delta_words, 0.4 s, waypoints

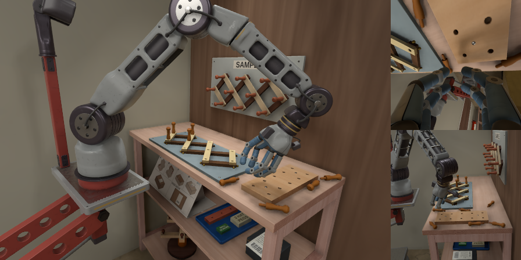R 175 288 615, -52 84 16, 24 32 -92, 21, tips 19 -19 147, 18 19 147, -18 18 147, -18 -18 147. Base. Camera 371, 1 28 96, 100 -2 0

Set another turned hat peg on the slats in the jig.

R right 40 down 12 near 81 tipnear 15 cw 25 tipleft 12 open 1t500500500i500500500m500500500r500500500 B500500500
